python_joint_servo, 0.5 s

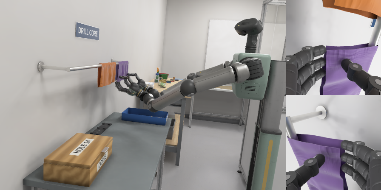R joints 71 10 -121 36 61 -31 -90, 878 -115 328, 88 13 46, 45 7 -89, 26, tips 0 -23 145, 23 21 146, 0 21 146, -23 21 146. L joints 70 7 -119 38 63 -40 -99, 867 100 327, 89 -1 45, -45 1 89, 25, tips 0 22 145, 23 -21 146, 0 -21 147, -23 -20 147. Torso joints 785. Base. Camera 330 1702 534, 22 -96 -17, -97 -24 7
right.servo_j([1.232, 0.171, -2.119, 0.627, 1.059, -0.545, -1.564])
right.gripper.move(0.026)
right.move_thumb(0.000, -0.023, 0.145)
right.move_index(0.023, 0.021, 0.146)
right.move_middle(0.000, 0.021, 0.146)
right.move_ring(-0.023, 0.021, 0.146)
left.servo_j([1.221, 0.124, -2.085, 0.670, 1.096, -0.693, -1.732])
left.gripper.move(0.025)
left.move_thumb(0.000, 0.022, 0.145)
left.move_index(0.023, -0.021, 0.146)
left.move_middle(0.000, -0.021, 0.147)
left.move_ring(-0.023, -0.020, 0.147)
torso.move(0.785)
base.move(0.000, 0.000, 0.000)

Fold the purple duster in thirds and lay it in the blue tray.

right.servo_j([1.259, 0.195, -2.111, 0.685, 1.056, -0.556, -1.588])
right.gripper.move(0.012)
right.move_thumb(0.000, -0.016, 0.144)
right.move_index(0.023, 0.012, 0.147)
right.move_middle(0.000, 0.013, 0.146)
right.move_ring(-0.023, 0.013, 0.146)
left.servo_j([1.242, 0.140, -2.080, 0.707, 1.092, -0.695, -1.748])
left.gripper.move(0.006)
left.move_thumb(0.000, 0.012, 0.145)
left.move_index(0.023, -0.012, 0.147)
left.move_middle(0.000, -0.010, 0.147)
left.move_ring(-0.023, -0.009, 0.147)
